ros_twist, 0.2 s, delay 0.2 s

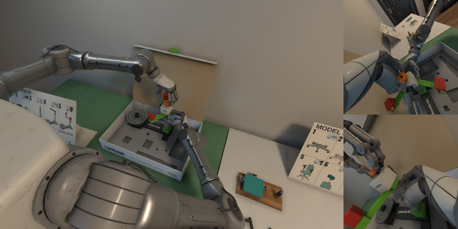R 636 -94 971, 3 97 -24, 100 -3 1, 18, tips 16 34 134, 26 68 135, 8 68 135, -11 47 60. L 636 -89 1076, 1 1 -100, -11 99 1, 24, tips 16 -32 133, 26 -73 135, 7 -72 135, -11 -45 61. Base. Camera 19 -368 1678, 65 26 -72, 39 -92 2

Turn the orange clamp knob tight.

right_twist: {linear: {x: 0.000, y: 0.000, z: 0.000}, angular: {x: 0.00, y: 0.00, z: 0.00}}
right_gripper: {position: 0.004}
right_thumb: {thumb_x: 0.000, thumb_y: 0.005, thumb_z: 0.000}
right_index: {index_x: 0.000, index_y: 0.000, index_z: 0.000}
right_middle: {middle_x: 0.000, middle_y: 0.000, middle_z: 0.000}
right_ring: {ring_x: 0.000, ring_y: 0.000, ring_z: 0.000}
left_twist: {linear: {x: 0.004, y: -0.002, z: 0.000}, angular: {x: -0.01, y: 0.00, z: -1.89}}
left_gripper: {position: 0.010}
left_thumb: {thumb_x: 0.000, thumb_y: 0.000, thumb_z: 0.000}
left_index: {index_x: 0.000, index_y: 0.000, index_z: 0.000}
left_middle: {middle_x: 0.000, middle_y: 0.000, middle_z: 0.000}
left_ring: {ring_x: 0.000, ring_y: 0.000, ring_z: 0.000}
cmd_vel: {linear: {x: 0.000, y: 0.000}, angular: {z: 0.00}}
